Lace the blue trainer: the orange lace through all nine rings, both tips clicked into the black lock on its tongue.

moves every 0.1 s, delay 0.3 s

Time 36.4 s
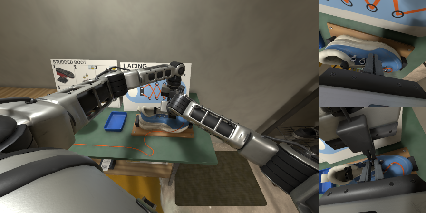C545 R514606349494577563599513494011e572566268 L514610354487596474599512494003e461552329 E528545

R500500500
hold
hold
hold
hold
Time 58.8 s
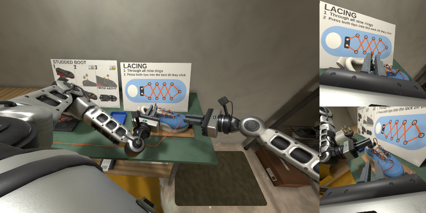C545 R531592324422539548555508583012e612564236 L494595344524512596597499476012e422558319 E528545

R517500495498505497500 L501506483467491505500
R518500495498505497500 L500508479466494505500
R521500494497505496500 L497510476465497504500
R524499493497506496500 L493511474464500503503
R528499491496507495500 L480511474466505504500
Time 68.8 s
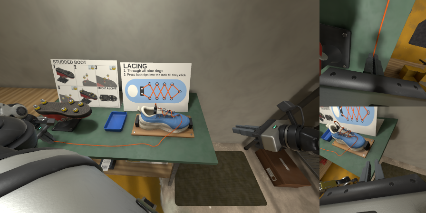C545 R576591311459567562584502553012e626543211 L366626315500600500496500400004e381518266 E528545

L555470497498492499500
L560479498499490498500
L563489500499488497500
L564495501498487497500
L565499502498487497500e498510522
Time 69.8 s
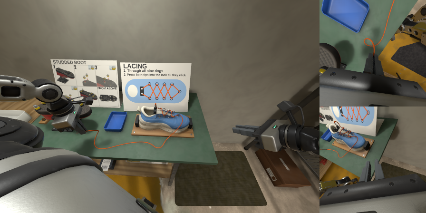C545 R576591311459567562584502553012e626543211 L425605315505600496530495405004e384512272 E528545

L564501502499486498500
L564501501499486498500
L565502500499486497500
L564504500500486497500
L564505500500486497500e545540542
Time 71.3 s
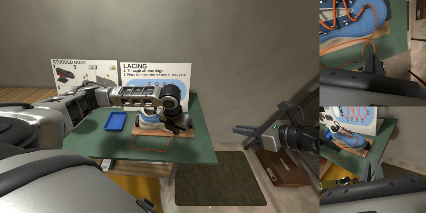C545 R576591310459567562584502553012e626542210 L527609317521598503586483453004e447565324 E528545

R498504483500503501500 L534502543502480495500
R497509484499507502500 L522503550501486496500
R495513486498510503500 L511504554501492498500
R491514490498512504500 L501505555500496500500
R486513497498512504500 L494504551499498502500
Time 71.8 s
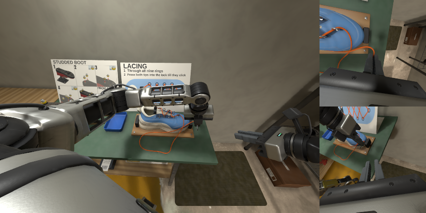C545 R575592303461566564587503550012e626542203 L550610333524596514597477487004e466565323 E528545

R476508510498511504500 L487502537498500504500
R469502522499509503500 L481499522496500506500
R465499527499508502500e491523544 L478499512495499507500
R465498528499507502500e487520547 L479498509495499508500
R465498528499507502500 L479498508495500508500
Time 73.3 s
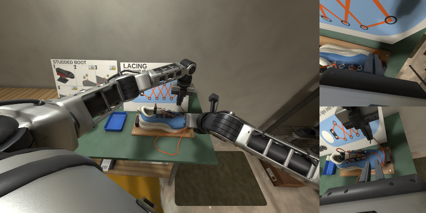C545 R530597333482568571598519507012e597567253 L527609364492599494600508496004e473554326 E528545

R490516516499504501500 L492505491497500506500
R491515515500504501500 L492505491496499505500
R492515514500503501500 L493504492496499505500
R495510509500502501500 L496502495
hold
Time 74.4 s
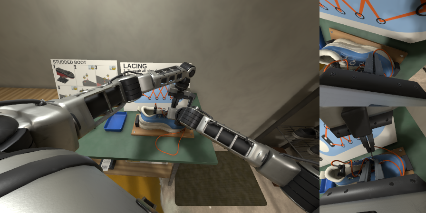C545 R521607346488568572597522496012e583572260 L520612359477596485597522496004e474555325 E528545

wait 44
R500501502 L500500496e496497502
R500503503 L499499492e493499503
R500503504 L499499491
R500503504 L499499490
R500503504 L500499490
R500503503 L500499492
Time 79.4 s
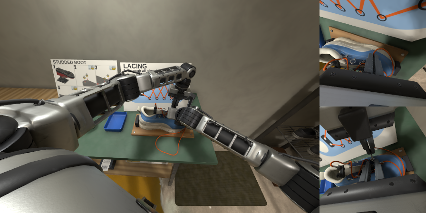C545 R521608347488568572597522496012e582572260 L520612357477596485597522496004e472555326 E528545

R500502502 L500500495
hold
hold
R500500500500500500494
R500500500500500500494
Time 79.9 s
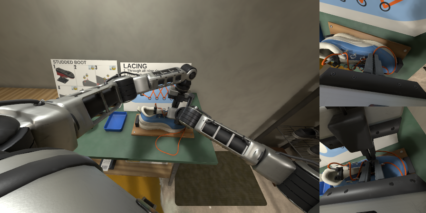C545 R521609348488568572597522496012e581572260 L520611353477596485597522496004e470556326 E528545

hold
hold
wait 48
L500500500500500500510
hold
hold
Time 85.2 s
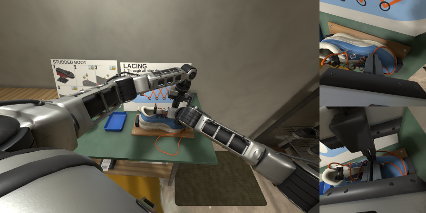C545 R520609348487568572597522496004e581572260 L520611353478596485597522496004e470556326 E528545

R499500500
R499499498 L499496500
R499498495 L499491500
R500497493 L500488499
R500496492 L500489496
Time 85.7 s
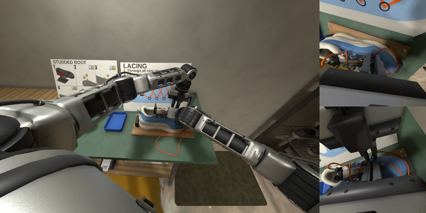C545 R521609348488568572597522496004e582572260 L520611353478596485597522496013e470556326 E528545

R500494492 L500492493
R500492492 L500495489e493495503
R499491493 L500498488e493494503
R500492495 L500500489e495495503
R500495497 L500501493
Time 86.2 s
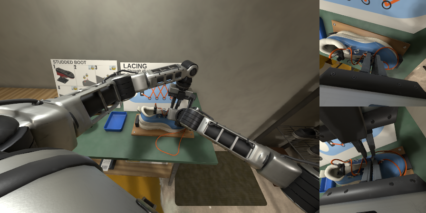C545 R521606344487568572597522496004e584572259 L520606350478596485597522496014e467554327 E528545

hold
R500499500
L500500500500501500486
hold
L500500500500500500500
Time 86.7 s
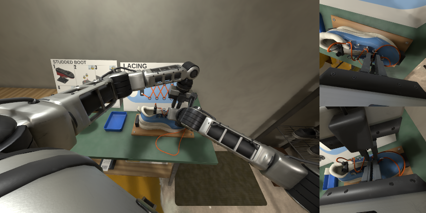C545 R520604342487568572597522496004e585571259 L520606347477596485597522496014e466553328 E528545

hold
hold
hold
R501500500500500500509
hold
R500500500
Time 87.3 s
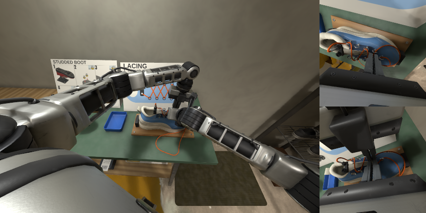C545 R520604342487568572597522496004e585571259 L520606347477596485597522496003e466553328 E528545

hold
R498499496502500500500 L499499501502500500500
R497498489505501500500e504504494 L498498503506500499500
R496499486508501499500 L496496504511500499500
R494501489512502498500 L494496504514501499500
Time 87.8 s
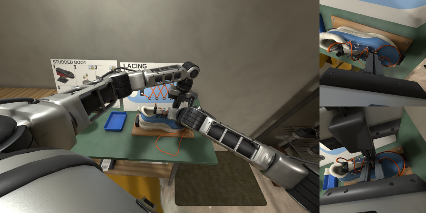C545 R520604342487567573597522496013e585572258 L520606347477596486597522496003e465553328 E528545

R492503493514502498500 L493496504517501498500
R491503493514502498500 L492496504517501498500
R492502493514502499500 L492496504517501498500
R493503493515502499500 L493497503518500499500
R494506495514501498500 L493500501517500499500
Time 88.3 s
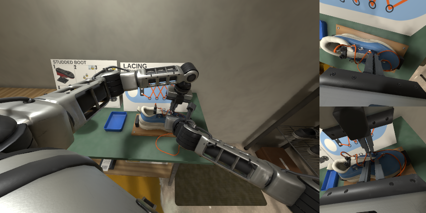C545 R517604336492551586598520498013e584579252 L517604350480597512598520500003e457552329 E528545

R494510498511501498500e491511492 L495506497514501499500
R495508500508501499500e493507496 L497508495509501499500
R498505500
hold
R500500500
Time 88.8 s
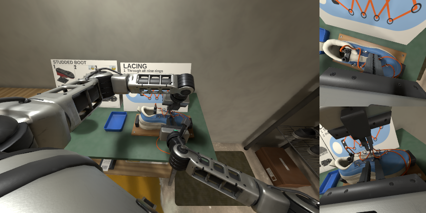C545 R514608334495531595598518499013e580586247 L514605349483591538598517504003e451553329 E528545

hold
L500501498
L499503494
L499504491
L499504491
R500499503 L500504492496499500500e501500500
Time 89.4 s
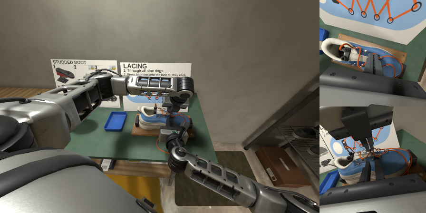C545 R514608334495530595598518499013e580586247 L514606349483591538598517504003e451554328 E528545

R500499507 L500504496488499501500e501497501
R500500510 L500503499482500501500
R501501511 L500503499481500500500
R501500509 L500503499485500500500
hold
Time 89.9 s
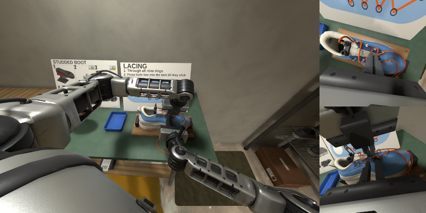C545 R514608336495530595598518500013e579586248 L513608345482594528598518503003e451554328 E528545

L500500499498500500500
hold
R500500500500500500487
hold
hold
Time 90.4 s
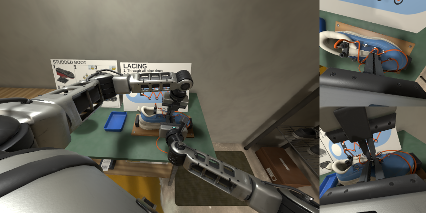C545 R514608339495530595598518500013e578585249 L514608345482598511598518500003e452554328 E528545

hold
hold
hold
L500500500500500500510
L500500500500500500509
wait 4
R499500498 L500497501
R499501494 L500492502
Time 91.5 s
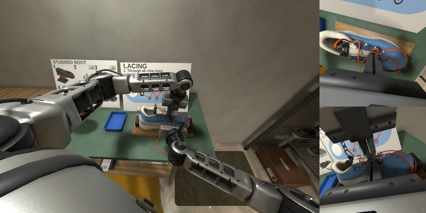C545 R514608339495530595598518499003e578585249 L514608345482598511598518500012e452554328 E528545

R500500491 L500488500
R500499490499500500500 L500489497
R500498488498499500500 L500491493
R499496485496499500500 L500492487499500500500e498496501
R500494482491498500500 L500498478498499500500e498496501
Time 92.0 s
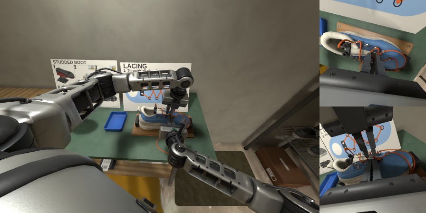C545 R514608336495530595598518500003e579586248 L514605345482598511598518500012e452553329 E528545

R503494480484496499500e516485507 L501508470497498499500
R503495482483495499500e516484509 L501513471497498499500
R502496488489496499500 L501509481498498500500
R501498494495498499500 L501504491499499500488
L501501496
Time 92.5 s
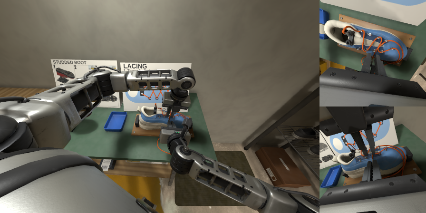C545 R514605327491546588598518501003e585582249 L514605334483598508599517501012e451554329 E528545

R500500500
hold
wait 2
R500500500500501500510
R500500500500501500508
hold
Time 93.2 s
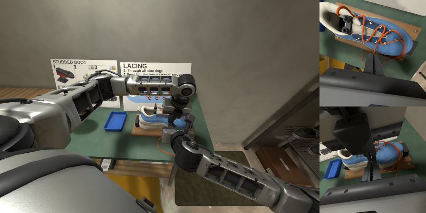C545 R515604325489553584599517502003e587581249 L514606330483598507599517502003e451554328 E528545

hold
R499496500499500501500 L499496503499500500500
R498490498497500501500 L498490508497500500500e499490503
R496485503494501501500 L497487517493501501500e499482505
R492484513489502501500 L495489527488502501500e502482505
R491487522485502501500 L493493537485502501500
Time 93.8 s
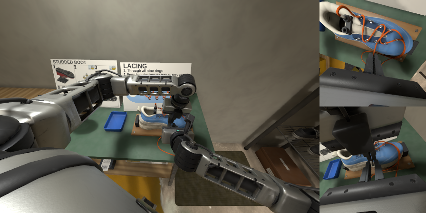C545 R515603325489553584598518501011e586580250 L514605331483598505598517502003e451553329 E528545

R490491526485502501500 L492497542485502502500
R492496526487502501500 L493501542487502502500
R493500525488501502500 L494505539489502501500
R495503524491501502500 L495511532491501501500
R496506522494501501500 L496517523494501501500
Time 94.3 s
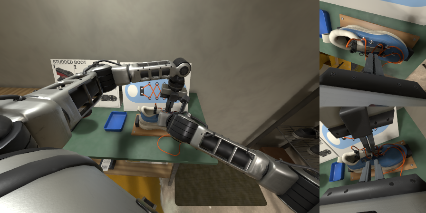C545 R510597334491570571598519494011e576572262 L511601348480596483598519494003e456547330 E529545

R498509519496501500500 L496521512497501501500
R500513516 L494521501
R500511511 L495516496
R500506504 L498508497
hold
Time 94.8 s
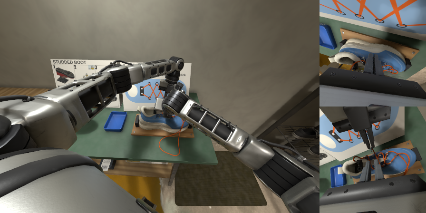C545 R508600345491579561598519490011e568569267 L508609360478593470598519490003e466549329 E528545

hold
hold
R500502504 L500496496
R500504508 L500493492
R499505509 L499492490
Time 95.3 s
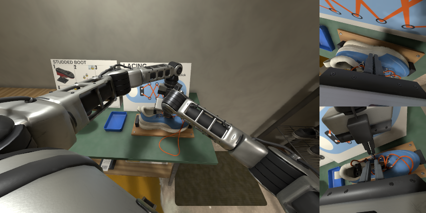C545 R508602347491579561598519490011e568569267 L507612359478593471598519490003e465550329 E528545

R499505506 L499493490
R500503503 L500496494
hold
hold
R500501500500500500489
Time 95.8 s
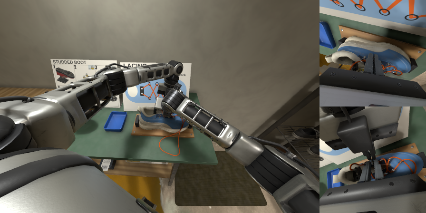C545 R508604351491579561598519490011e565569268 L507609355478593471598520490003e461550329 E528545

hold
hold
hold
hold
hold
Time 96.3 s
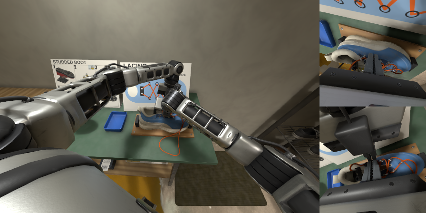C545 R508604351491579561598520490003e565569268 L507609355478593471598519490003e461550329 E528545

L500500500500500500510
L500500500500500500508
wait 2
R499499498502500500500 L500497500
R499497495505501500500 L500492501
R500496493508502499500e509504495 L500488500
R500495492509502499500 L500489497
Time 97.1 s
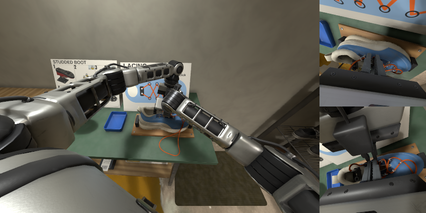C545 R508605351491579561598519490003e566569268 L507609355478593471598519490011e461550329 E528545

R500493493510501499500 L500492494
R499493493509502499500 L500495490
R499492493509502499500 L500496488e494497502
R499493494509502499500 L500499489e493496501
R500496496507501499500 L500500493e496497501
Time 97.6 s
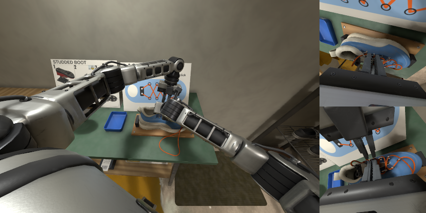C545 R508602347494568573598520490003e570572265 L507604353479593471598519490011e458549330 E528545

R500498499504501500500 L500500496499500500500
hold
R500500500500500500500
L500500500500500500489
hold
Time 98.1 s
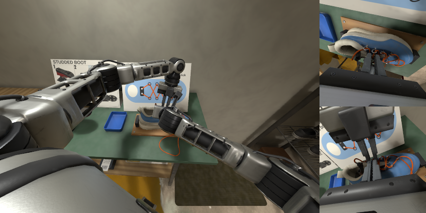C545 R508600345496559580597520490003e571574263 L507603349478593470598520490011e456547330 E528545

hold
hold
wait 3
R500500500500500500510
R500500500500500500509
hold
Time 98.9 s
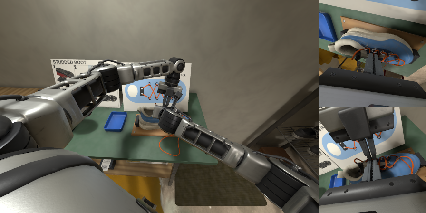C545 R508600345496560580597520490003e571574263 L507603349478593470598519490003e456547330 E528545

hold
R500500498 L500500500501500500500
R499498493502501500500 L500499502504501500500
R497498488504501500500 L499498503507502500500
R496500488506502500500 L498498502511503499500
